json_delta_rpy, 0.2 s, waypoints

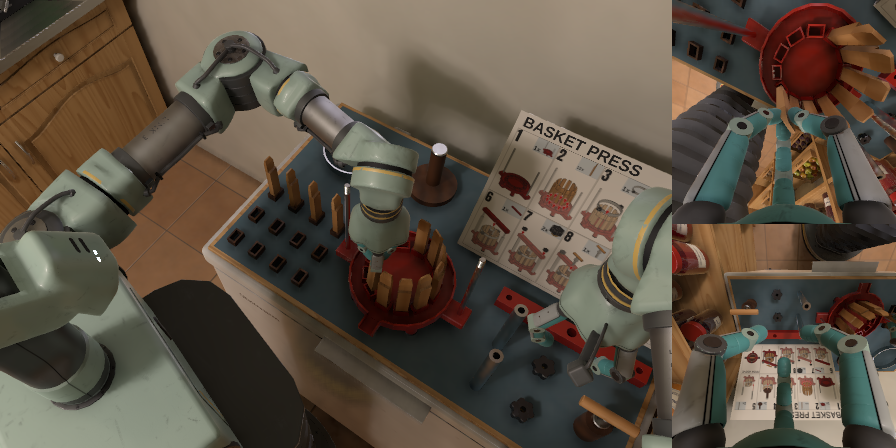R 488 -286 363, 0 0 -100, 23 97 0, 44, tips 0 -30 146, 26 15 146, -26 15 147. L 442 13 197, 0 0 -100, 97 -23 0, 5, tips 0 13 148, 8 -5 148, -7 -5 147. Base. Camera 141 -289 990, 31 42 -85, 78 -63 -3

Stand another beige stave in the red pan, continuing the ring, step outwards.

{"right": {"position": {"x": 0.1, "y": 0.0, "z": 0.0}, "thumb": {"thumb_x": 0.0, "thumb_y": 0.8, "thumb_z": -0.6}, "index": {"index_x": -0.3, "index_y": 0.7, "index_z": -0.3}, "middle": {"middle_x": -0.2, "middle_y": -0.4, "middle_z": -0.8}}, "left": {"position": {"x": -2.2, "y": -0.1, "z": -4.2}, "rotation": {"roll": -0.6, "pitch": -0.7, "yaw": 0.0}, "grip": 0.00, "thumb": {"thumb_x": 0.0, "thumb_y": -10.1, "thumb_z": -4.6}, "index": {"index_x": -2.4, "index_y": 8.6, "index_z": -3.3}, "middle": {"middle_x": 3.7, "middle_y": 9.7, "middle_z": -4.3}}, "base": {"forward": 0.0, "left": -0.1, "turn_left": 0.0}}
